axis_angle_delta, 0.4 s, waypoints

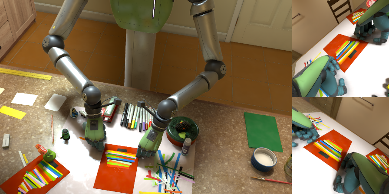R 555 -37 749, -10 19 -98, 98 16 -6, 19, tips 17 23 106, 17 71 108, 6 43 74, -10 40 66, -22 39 59. L 548 131 748, -11 -10 -99, -95 30 7, 17, tips 17 -24 106, 17 -69 107, 6 -44 75, -10 -40 66, -21 -39 60. Camera 1286 199 1806, -70 -8 -71, -18 98 8

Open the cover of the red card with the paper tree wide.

right position: -0.1 0.4 1.7; rotation: 0.21 -0.98 0.00 2.3; gripper: 2.0; thumb: 0.1 0.0 0.0; index: 0.0 0.2 0.0; middle: 0.0 0.0 0.1; ring: 0.0 0.0 0.0; little: 0.0 -0.1 0.0
left position: 0.0 -0.2 -0.1; rotation: -0.30 0.58 -0.76 0.3; gripper: 1.9; thumb: 0.1 0.0 0.0; index: -0.1 -0.4 0.2; middle: 0.0 0.0 0.1; ring: 0.0 0.0 0.0; little: 0.1 0.0 0.0
